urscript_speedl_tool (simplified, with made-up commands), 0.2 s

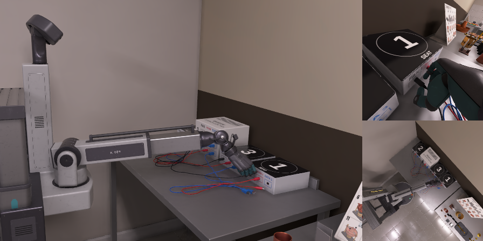R 341 645 1572, 26 91 33, 70 5 -71, 9, tips 17 28 104, 18 67 105, 6 36 87, -8 31 78, -18 32 70. Base. Camera 683, 1 24 97, 100 -3 0

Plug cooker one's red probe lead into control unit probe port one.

speedl(in_tool([-0.041, -0.002, -0.021, 0.00, 0.00, 0.00]), a=5)
rq_move(233)
set_thumb([0.000, 0.000, 0.000])
set_index([0.000, 0.000, 0.000])
set_middle([0.000, 0.000, 0.000])
set_ring([0.000, 0.000, 0.000])
set_little([0.000, 0.000, 0.000])
set_base([0.041, 0.014, 0.00])
